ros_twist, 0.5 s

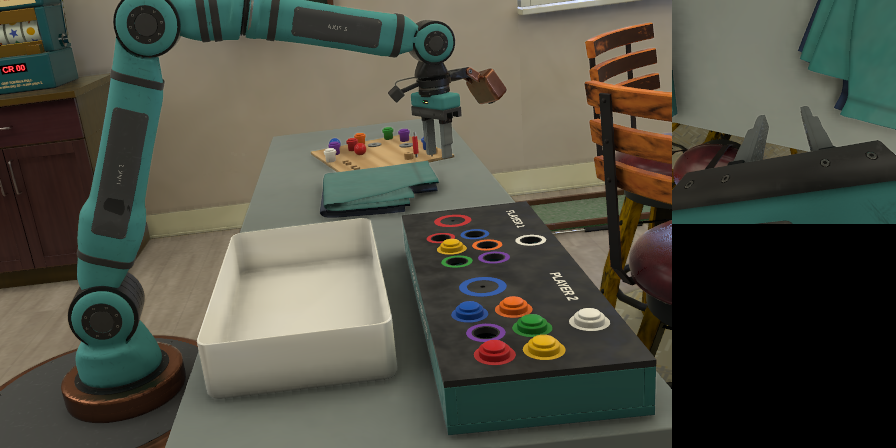R 802 -22 870, 0 -1 -100, -35 94 0, 44. Base. Camera 393 -1473 1238, 11 94 -32, 98 -16 -12

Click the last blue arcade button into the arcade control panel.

twist: {linear: {x: 0.051, y: 0.235, z: -0.001}, angular: {x: 0.00, y: 0.00, z: 0.00}}
gripper: {position: 0.044}
cmd_vel: {linear: {x: 0.000, y: 0.000}, angular: {z: 0.000}}
